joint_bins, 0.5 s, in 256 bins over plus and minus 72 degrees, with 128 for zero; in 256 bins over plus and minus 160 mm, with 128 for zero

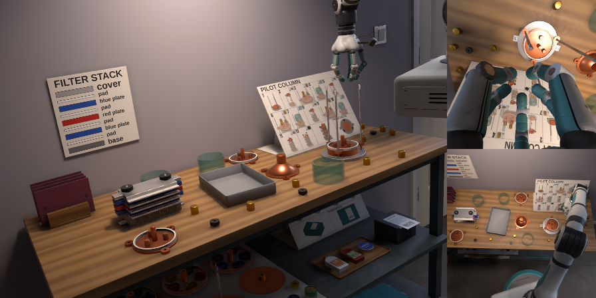R joints 40 43 79 0 58 -71, 545 -408 280, 0 0 -100, 86 51 0, 33, tips 0 -25 147, 23 -8 147, 14 20 147, -14 20 146, -24 -8 147. Torso joints 837. Base. Camera -131 1045 515, 65 -71 -28, -76 -64 -12

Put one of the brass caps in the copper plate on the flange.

137 162 95 128 127 119 54 128 128 128 128 128 128 128 128 128 128 128 128 128 128 128 128 128 128 128
